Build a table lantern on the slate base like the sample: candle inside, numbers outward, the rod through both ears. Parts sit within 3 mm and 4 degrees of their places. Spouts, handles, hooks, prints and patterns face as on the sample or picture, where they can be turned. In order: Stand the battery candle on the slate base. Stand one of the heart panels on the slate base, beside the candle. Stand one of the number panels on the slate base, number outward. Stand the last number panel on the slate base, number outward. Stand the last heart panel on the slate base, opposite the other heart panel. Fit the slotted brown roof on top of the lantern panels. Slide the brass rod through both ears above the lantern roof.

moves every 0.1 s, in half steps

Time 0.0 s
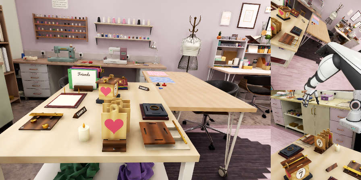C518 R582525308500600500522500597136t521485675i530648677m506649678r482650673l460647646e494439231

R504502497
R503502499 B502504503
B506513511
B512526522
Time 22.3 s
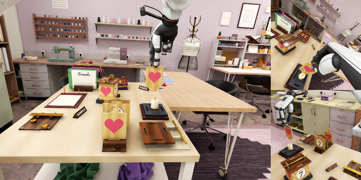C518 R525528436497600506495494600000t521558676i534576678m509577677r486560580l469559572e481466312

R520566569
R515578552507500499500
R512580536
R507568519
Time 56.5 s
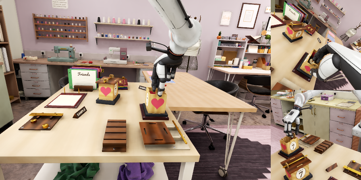C518 R529556419497600506490494599041t521535677i533597678m509597678r486557588l469556580e483463307

Rt500483500i500516500m499515500r500501505l501500502
Rt500483500i500518500m499517500r500500503l500500502
Rt500483500i500518500m500517500l500500502
Rt500484500i500518500m500518500l500500502
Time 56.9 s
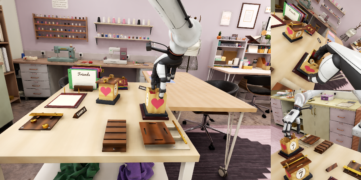C518 R529556419497600506490494599086t521513677i533621679m509620678r486557593l469556582e483463307

R503490499t501486500i500517500m500517500r500500501
R503472499t501487501i500516500m500517500
R501460494t501487500i500514499m500517500l501499501
R494462484t500490499i500508499m500512500
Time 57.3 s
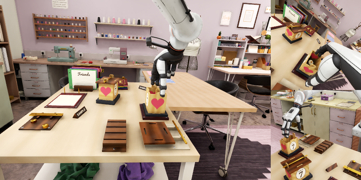C518 R529552419497600506490494599124t522496678i534642679m509640678r486557594l469556584e482462305

R483472465t500490498i500504499
R471486444498500499500i500502499
R464504426
R464518417i500503499
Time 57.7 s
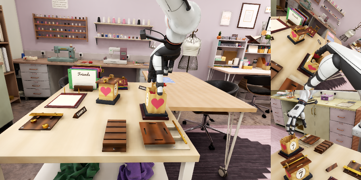C518 R523547408498600506490494599136t522484675i533644678m509649678r486557594l470555584e475453296

R474536415496500500500
R487552414
R504564422496498500500
R515572430
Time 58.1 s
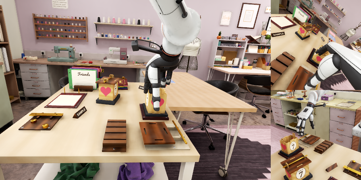C518 R519557390499600505490495599136t522484675i533647678m509649678r486557594l470555584e471448287

R520576439
R519580447496500500500
R515568463
R509552480
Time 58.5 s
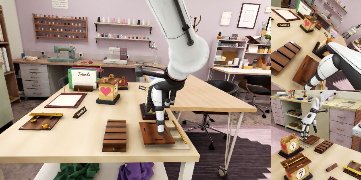C518 R522571379499600503490497599136t522484675i533647677m509649678r486557594l470555584e475450287

R506530492498500499500
R501514498
R502504501
hold
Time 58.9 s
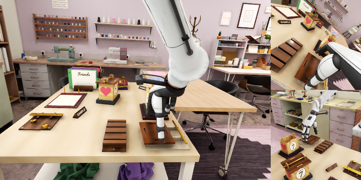C518 R523576378499600502490498599136t522484675i533647677m509649678r486557594l470555584e477450288

hold
R504508497
R504518495
R504530495
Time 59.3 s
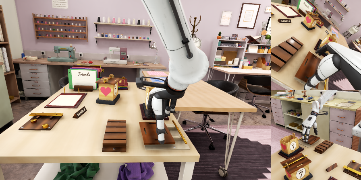C518 R523579377499600502490498599136t522484675i533647677m509649678r486557594l470555584e477451289

R504536497
R503530499
hold
R503502499500500500500
R503502499
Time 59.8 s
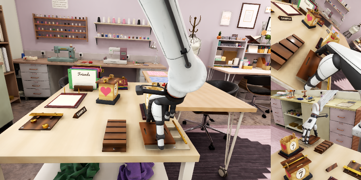C518 R523583377499600502490498599136t522484675i533647677m509649678r486557594l470555584e480453291

hold
Rt500505502i500499501m500499500
Rt500509502i500495501m500495500
Rt500505502i500494501
Rt500502501i500499501m500496500
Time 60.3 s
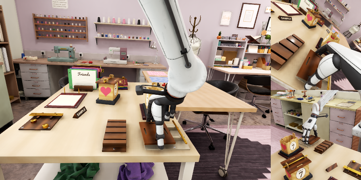C518 R523583377499600502490498599136t521486675i534646677m509646678r486557594l470555584e480453291

Rt500507502i500496501m500499500r500501499
Rt500515504i500492502m500496501r500501496l500501497
Rt500522505i499488503m500492501r500500496l501501496
R502496501m500491501r500500496
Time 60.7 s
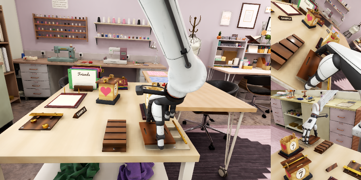C518 R523583377499600502490498599136t521488676i534646678m509646678r486557591l470556583e480453291

R502486501r500500496l501501496
R503474499i499488503m500491501r500500496
R503464499r500501496l500501497
R503472499r500501496l500501497
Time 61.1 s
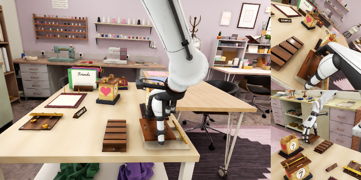C518 R523579377499600502490498599136t521488676i533646678m509646678r486557586l470557578e477451289

R504488502
Rr499501496l500501497
hold
Rt501520504r499501497l500501497
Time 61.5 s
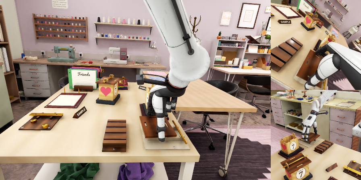C518 R523576377499600502490498599136t521488676i533646678m509646678r486558582l469558574e477450288

R501490503
R502472510r500502499
R501448521
R502426534499502502500
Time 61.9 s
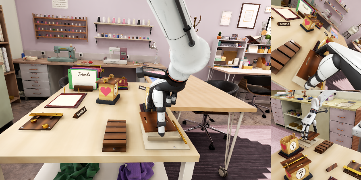C518 R523570379499600502490498599136t522489677i533646678m509646678r486560580l469559572e475449287

R501410545
R501410549
R502420561500502500500
R509428575499504502500
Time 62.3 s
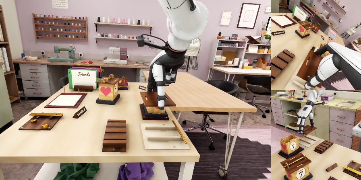C518 R523551391499600501491498600136t522489677i533646678m509646678r486560580l469559572e472448287

R510446587
R515468595500502500500
R516486601500502500500
R519500604502504501500
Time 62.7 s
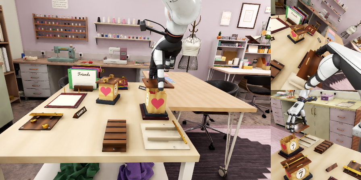C518 R525542411498600499493501600136t522489677i533646678m509646678r486560580l469559572e477456300

R520514598
R517520590503502499500
R514524569503502499500
R511526543
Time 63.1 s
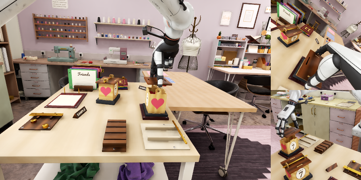C518 R528546430497600498495502600136t522489677i533646678m509646678r486560580l469559572e483469314

R507522519
R504510506
hold
hold
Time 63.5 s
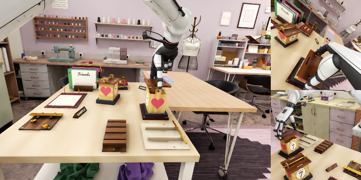C518 R528548433498600500495500600136t522489677i533646678m509646678r486560580l469559572e484471315

hold
R504508500
R504514500
R504518500
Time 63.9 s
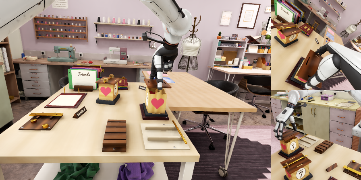C518 R529550433498600500495500600136t522489677i533646678m509646678r486560580l469559572e484471315

R504518500t499519504i500487503m500490501r499501499
R503522499
R503528499
R503526499
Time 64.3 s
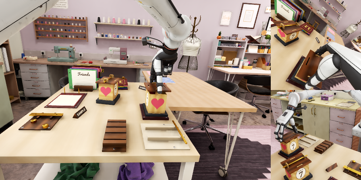C518 R529555433498600500495500600136t521487676i534645678m509645678r485561579l469559572e484472316

R504520500
R504514500
R503514499t502521504i499489502m500492500
hold
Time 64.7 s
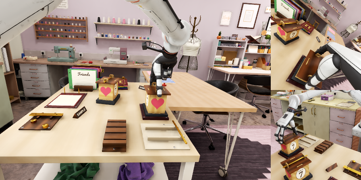C518 R529558433498600500495500600136t521488676i534645678m509645678r485561579l469559572e484473316

hold
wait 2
R503504499t500510503i500494502m500495501
R503500499t499500500i500500501m500500501l500500501
R503498499t500499500i500501500m500501500l500500501
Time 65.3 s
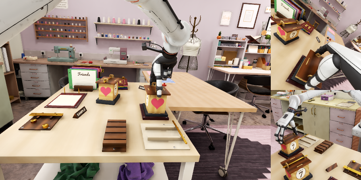C518 R529558433498600501495499600136t521487676i534646678m509646678r485561579l469559572e484473316

R503496499t500499500i500501500m500501500l501500500
R502490501t500499500i500502500m500502500l501500500
R502482501t500498500m500502500
R504486500t500498499i500502499r500499501l500499501
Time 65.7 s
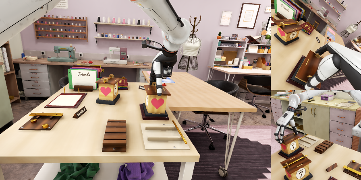C518 R528556433498600500495500600136t521485675i534648677m509648678r485561579l469559572e484472316

Rr500498506l501497504
Ri500502500r500498505l502496505
Ri500503499r500498509l501498507
R503496499t500507502i500497501m500498500r500498510l501499509
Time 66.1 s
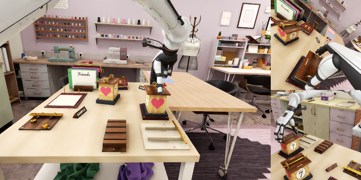C518 R529555433498600500495500600136t521484675i534648677m509649678r485558586l469555578e484472316

R503480499500502500500t500513502i500490501m500492500
R504462497500508500500t500514502i500486501m500488500
R508456493500520500500i500490500m500488500
R513462482501530498500t500505500i500491499m500488500
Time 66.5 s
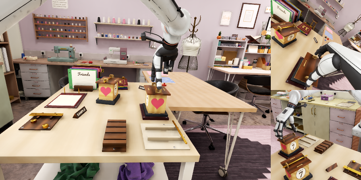C518 R529549432498600500500500600119t521497677i534635679m509639678r485557594l470555585e482469314

R518478471503536499500i500490500m500488500
R524492463503538499500t500488498i500490500m500488500
R530508455501538498500i500488500m500488500
R532520451499538497500i500489500m500488500
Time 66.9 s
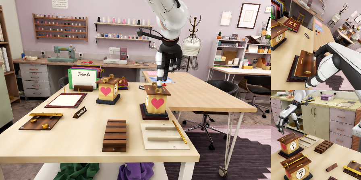C518 R533545424499600502531498595109t521490677i534621678m509621678r485557594l470555585e477460306

R535530444499538497500i500489500m500488500
R539538441499538497500i500488500m500488500
R541546437499538497500i500488500m500488500
R542552436499538497500t500502501i500499500m500499500
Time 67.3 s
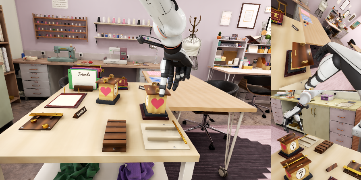C518 R540552414500600503554498584097t521489677i534607678m509607678r485557594l470555585e475455301

R541552433499538497500t500509501i500499499m500499499r500500498l501501499
R539548432499538497500t500502500i500496500m500497500r501500500l501500500
R533548429499538497500t500504499i500495500
R531544430500538496500t500507499i500496500m500495500r500500501
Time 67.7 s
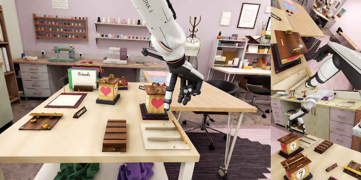C518 R548563397502600503578496562086t521494677i534601678m509602678r486557594l470555585e474453297

R524540430499538497500t500510500i500497500
R519538427499538497500t500511500m500498500
R508532422497538496500t500511500
R497524421497538496500t500512500
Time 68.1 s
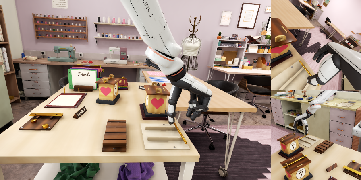C518 R551571381505600503593494537069t521508677i534598678m509599678r486557594l470555585e472451294

R492522423498538499500t500513500
R490526429498536499500t500513500
R494528448498528499500t500514500
R497526470498520499500t500514500
